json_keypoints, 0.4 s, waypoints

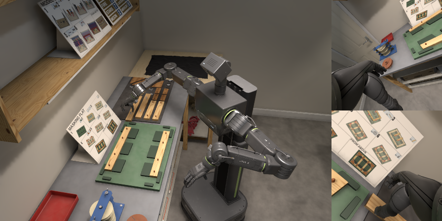R 451 -499 111, 0 0 -100, 77 -64 0, 54, tips 13 6 105, 20 73 106, 5 73 106, -8 33 55, -18 32 50. L 421 330 225, 0 0 -100, -96 26 0, 81, tips 13 10 103, 18 -89 104, 3 -90 105, -11 -90 102, -24 -88 86. Base. Camera 896 991 1243, -36 -72 -60, -88 47 -3
{"right": {"points": [450.3, -498.7, 230.6, 422.1, -475.2, 110.5, 479.2, -522.3, 110.7], "thumb": [12.8, 6.1, 104.5], "index": [19.8, 72.7, 105.7], "middle": [4.8, 72.8, 105.6], "ring": [-8.4, 33.3, 55.2], "little": [-18.2, 32.2, 49.7]}, "left": {"points": [421.2, 330.4, 344.6, 372.6, 343.6, 224.7, 469.6, 317.2, 224.6], "thumb": [12.6, 10.3, 103.3], "index": [17.7, -89.0, 104.3], "middle": [3.4, -89.5, 105.2], "ring": [-10.5, -90.1, 102.1], "little": [-23.7, -87.9, 85.7]}, "base": [0.0, 0.0, 0.000]}

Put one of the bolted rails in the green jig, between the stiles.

{"right": {"points": [347.8, -644.1, 219.0, 319.3, -620.6, 99.0, 376.4, -667.6, 99.0], "thumb": [12.7, 5.8, 104.5], "index": [19.7, 72.5, 105.7], "middle": [4.7, 72.6, 105.6], "ring": [-8.4, 33.4, 55.3], "little": [-18.0, 32.2, 49.7]}, "left": {"points": [421.2, 330.2, 344.5, 372.6, 343.6, 224.6, 469.6, 317.2, 224.5]}, "base": [0.0, -0.1, 0.000]}
